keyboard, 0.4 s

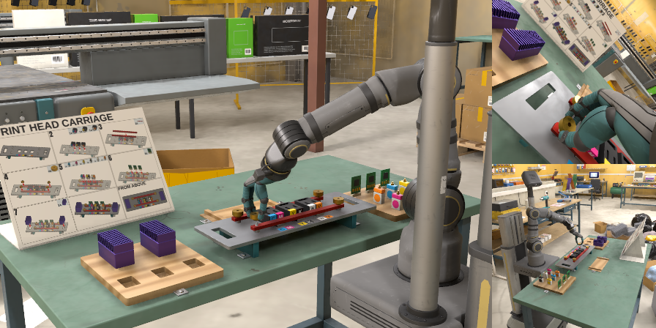R 18 480 1344, 0 100 0, -58 0 82, 18, tips 14 23 104, 21 55 105, 5 53 105. Base. Camera 1390, 0 26 97, 100 1 0

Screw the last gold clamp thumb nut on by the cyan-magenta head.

> w1 x15 index -1 0 -1
